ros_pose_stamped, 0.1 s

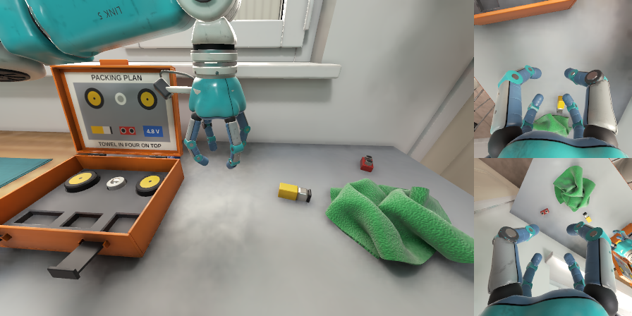R 524 -246 388, 0 0 -100, 0 100 0, 59, tips 0 -36 123, 36 0 123, 0 36 123, -36 0 123. L 399 100 109, 1 0 -100, 70 71 1, 51, tips 0 32 123, 32 0 123, 0 -33 123, -33 0 124. Base. Head 12 33. Camera 165 19 259, 82 18 -55, 21 -98 0
right_pose: {position: {x: 0.5240, y: -0.2457, z: 0.3882}, orientation: {x: 0.000, y: -1.000, z: 0.000, w: 0.001}}
right_gripper: {position: 0.0594}
right_thumb: {thumb_x: 0.0000, thumb_y: -0.0365, thumb_z: 0.1231}
right_index: {index_x: 0.0363, index_y: 0.0000, index_z: 0.1231}
right_middle: {middle_x: 0.0000, middle_y: 0.0363, middle_z: 0.1231}
right_ring: {ring_x: -0.0363, ring_y: 0.0000, ring_z: 0.1231}
left_pose: {position: {x: 0.3991, y: 0.1000, z: 0.1093}, orientation: {x: 0.380, y: 0.925, z: 0.003, w: 0.006}}
left_gripper: {position: 0.0515}
left_thumb: {thumb_x: 0.0000, thumb_y: 0.0323, thumb_z: 0.1234}
left_index: {index_x: 0.0325, index_y: 0.0000, index_z: 0.1233}
left_middle: {middle_x: 0.0000, middle_y: -0.0325, middle_z: 0.1231}
left_ring: {ring_x: -0.0325, ring_y: 0.0000, ring_z: 0.1236}
base: {forward: 0.0000, left: 0.0000, turn_left: 0.000}
head: {pan: 0.216, tilt: 0.575}

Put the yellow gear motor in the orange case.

right_pose: {position: {x: 0.5240, y: -0.2455, z: 0.3882}, orientation: {x: 0.000, y: -1.000, z: 0.000, w: 0.002}}
right_gripper: {position: 0.0598}
right_thumb: {thumb_x: 0.0000, thumb_y: -0.0367, thumb_z: 0.1232}
right_index: {index_x: 0.0372, index_y: 0.0000, index_z: 0.1236}
right_middle: {middle_x: 0.0000, middle_y: 0.0372, middle_z: 0.1236}
right_ring: {ring_x: -0.0372, ring_y: 0.0000, ring_z: 0.1236}
left_pose: {position: {x: 0.4088, y: 0.0455, z: 0.1089}, orientation: {x: 0.396, y: 0.918, z: -0.001, w: 0.008}}
left_gripper: {position: 0.0513}
left_thumb: {thumb_x: 0.0000, thumb_y: 0.0324, thumb_z: 0.1233}
left_index: {index_x: 0.0320, index_y: 0.0000, index_z: 0.1237}
left_middle: {middle_x: 0.0000, middle_y: -0.0322, middle_z: 0.1231}
left_ring: {ring_x: -0.0326, ring_y: 0.0000, ring_z: 0.1235}
